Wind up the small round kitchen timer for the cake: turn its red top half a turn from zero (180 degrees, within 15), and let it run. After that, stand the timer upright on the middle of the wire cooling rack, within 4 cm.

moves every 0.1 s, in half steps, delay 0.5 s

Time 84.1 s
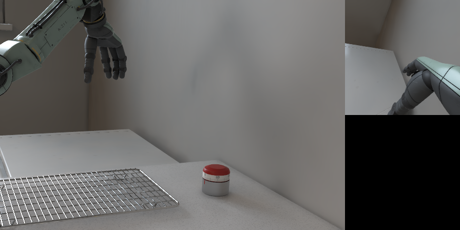C511 R449544611500600500535500593115t519487648i527625649m505626650r484626645e396536528

hold
R507502491t500503501i500496501m500496500r500496500
R521504476t500507501i500493501m500493500r500493500
R541508454t500510501i500491500m500490500r500490500
R561512432t500511500i500491500m500490500r500490500
R572516420500498500500t500510500i500490500m500489500r500490500
R574518415t500505500i500495500m500495500r500495500
R575518417t500504500i500496500m500495500r500495500
R573516418t500503500i500499500m500499500r500496500
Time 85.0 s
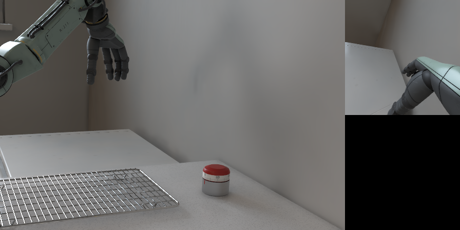C511 R452545607500600500535500594108t520493649i527619650m505620650r484621645e397537527

R573516418t500513500i500494500m500496500
R575518417t500502500i500498500m500498500
R574518420500498500500t500506500i500496500m500497500
R574518420t500495500i500501500m500499500
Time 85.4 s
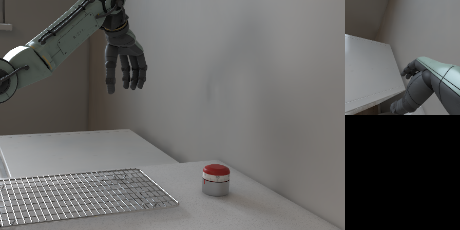C511 R468549589500600500535500594087t520503649i527609650m505610650r484610645e403538518

R573520418
R573522418
R574522420
R572522420
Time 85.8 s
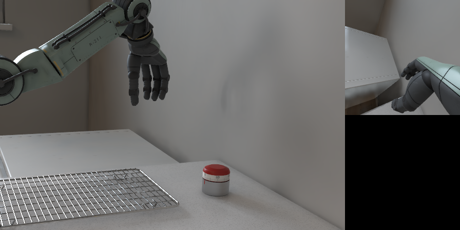C511 R484553571500600500534500594076t520510649i527605650m505606650r484606645e410537509

R572524420499498498500
R573526418
R570528421
R564528427
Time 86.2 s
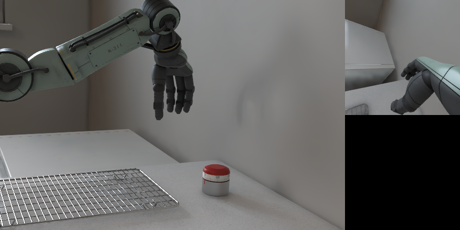C511 R501557553499600501533500594080t520507649i527605650m505605650r484606645e418533501

R550524443
R534516463
R518508483
R505502496
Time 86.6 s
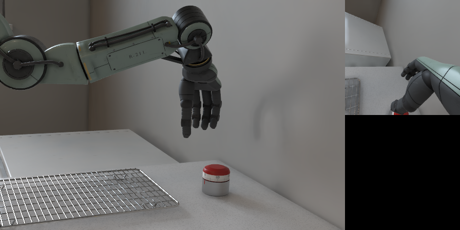C511 R517563535499600500532500595080t520507649i527605650m505605650r484606645e428525493

R500500500
hold
hold
R502514499t500503500i500497500m500496500r500496500
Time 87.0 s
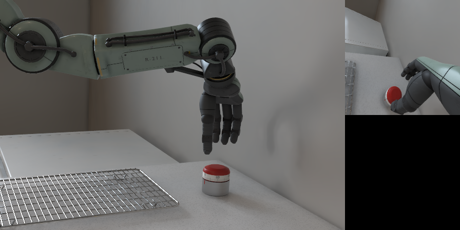C511 R527568523499600501532500595080t520507649i527605650m505605650r484606645e436516488

R506534498t500504500i500496500m500495500r500495500
R505546496i500496500m500495500r500495500
R505552496t500504500i500495500m500495500r500495500
R503548497i500495500m500495500r500495500
R502538499t500504500i500495500m500495500r500495500
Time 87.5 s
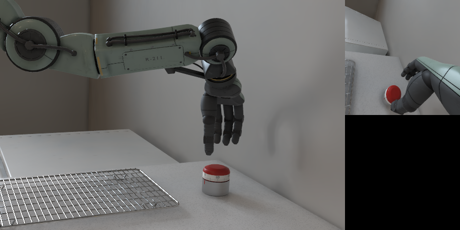C511 R528568523500600500533500595080t520507649i527605650m505605650r484606645e437516487

R500528500t500504500i500495500m500495500r500495500
R500518500t500504500i500495500m500495500r500495500
R500508500t500504500i500495500m500495500r500495500
Rt500504500i500495500m500495500r500495500
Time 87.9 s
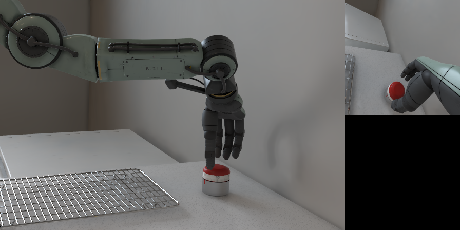C511 R529578523500600500532500595071t520511649i527601650m505600650r484600645e438514487

Rt500506499i500497499m500499499r500495500
Rt501517498i500492499m500496499
Rt501528495i500486497m500493498
Rt502529494i500484497m500492498
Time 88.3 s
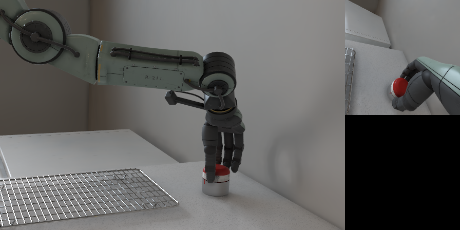C511 R529584522500600500532500595060t520515649i527594650m505593650r484594645e440512487

Rt502530494i499481497m500489498r500499500
Rr500497500
hold
hold
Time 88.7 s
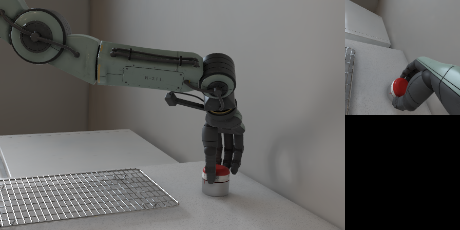C511 R529585522500600500533500595056t520517649i527592650m505592650r484588645e439512487

R498490501500496500500
R492480501500492500500
R469474502500478500500
R444478504498464501500
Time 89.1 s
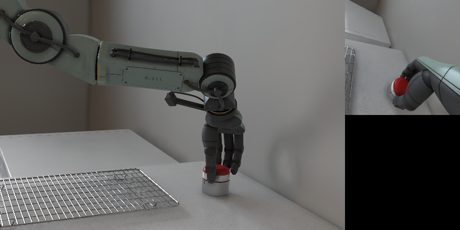C511 R529585522500600500533500595054t520519649i527592650m505591650r484586645e439512487

R436488505500456500500
R440500504501456502500
R454512503501458502500
R469520502499462503500
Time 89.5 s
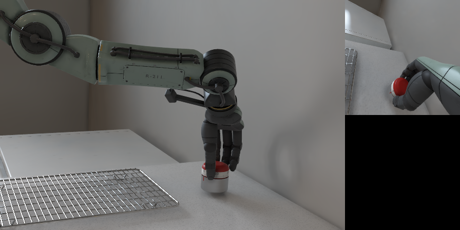C511 R527582523500600500528500596054t520519649i527592650m505591650r484585645e439512487

R484518501499476503500
R496514501
R498514501
R500512500t500530494
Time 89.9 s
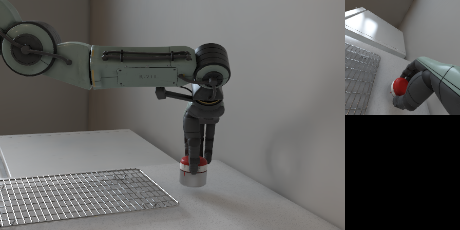C511 R515581523501600500496500600054t520519649i527592650m505591650r484585645e435518487

R500520500
R498524501
R498526501t502530494
hold
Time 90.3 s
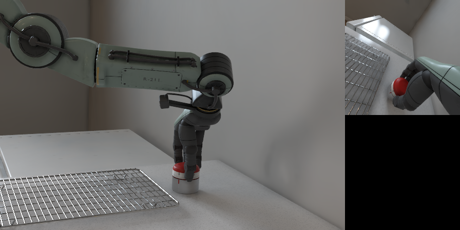C511 R512585524500600500481500598054t520518649i527592650m505591650r484585645e438514488

hold
R498524501498512501500
R499524503498526501500
R499524503501538502500
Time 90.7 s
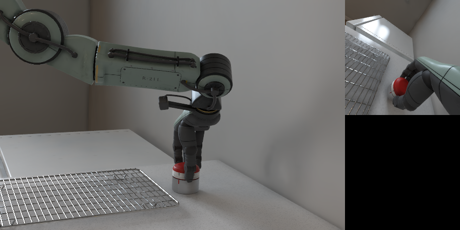C511 R512585524500600500481500598054t520519649i527592650m505591650r484585645e439512488

R499524503501546502500
R499524503500548500500
R499524504498558501500
R500524506499568503500
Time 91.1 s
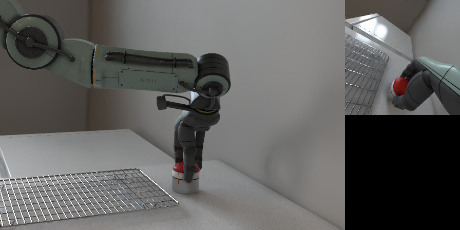C511 R512585524501600500487500599054t521518649i527592650m505591650r484585645e437515488

R500524506501570502500
R502524506501570502500
R502524506500570500500
R502524506500566500500
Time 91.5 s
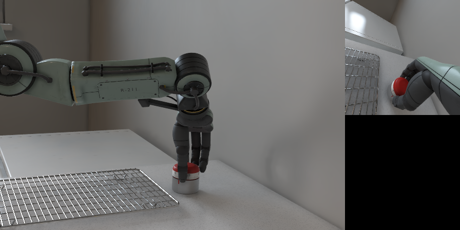C511 R512585524501600500522500598054t521518649i527592650m505590650r484585645e426527487

R501524504501564502500
R501522504500562500500
R501524504498562501500
R501524502499562503500
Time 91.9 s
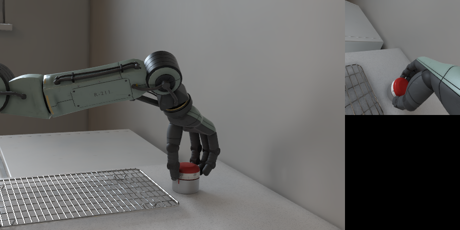C511 R512585524500600500568500573054t520518649i527591650m505590650r484585645e413539488

R501522502500562500500
R501524504500564500500
R503524503499566503500
R503522501499566503500
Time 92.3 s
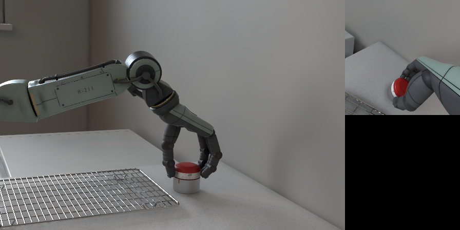C511 R513585525500600500594499533054t520517649i527591650m504590650r484585645e404544492

R503522501498566501500
R503524501498570501500
R504522499500572500500
R504522499501574502500
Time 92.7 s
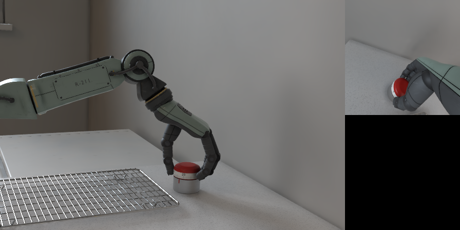C511 R513585525500600501599500486054t518518648i527591650m504590650r484585645e402544497

R504522499499574503500
R503522497499566503500
R501522497498558501500
R501522496498550501500
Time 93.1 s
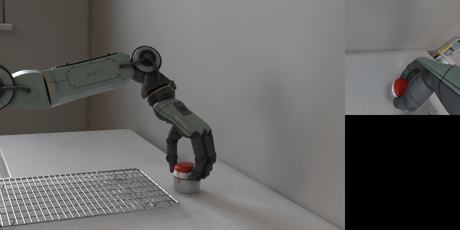C511 R514585525501600500579500439054t518518648i527591650m504590650r484585645e408539505

R501522496499540503500
R501522497499528503500
hold
R501520497500504500500
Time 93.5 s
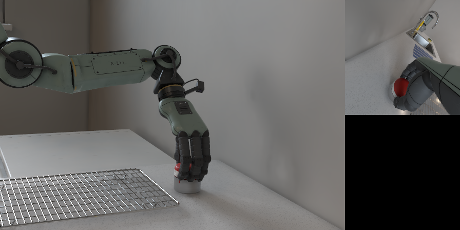C511 R514585524501600501538501408054t517518648i527591650m504590650r484585645e419528513

hold
hold
R499510496t503519498i500490499m501494499
R499500496t500503500i500498500m500499500
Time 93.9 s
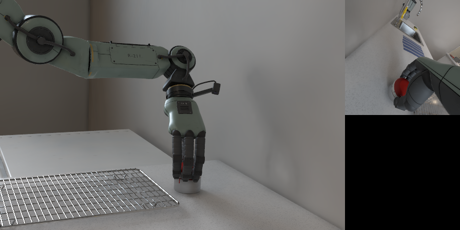C511 R514585524500600500514500401054t517518648i527591650m504591650r484585645e429515518

R501500497t499500500i499500500m500501500r500501500
Rt499500500i500501500
Rt500500499i500501500m500501500r500502500
R497506499i500501500m500501500r500502500
